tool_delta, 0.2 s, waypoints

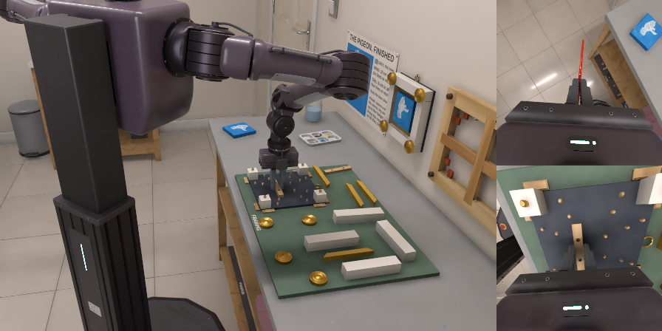R 96 691 1159, 0 100 0, 98 0 20, 15. L -366 528 1539, 16 91 39, 92 0 -39, 3. Base. Camera 725, 0 47 88, 100 -1 0

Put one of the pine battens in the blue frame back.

R500500501500500500511 L500500500500500500497
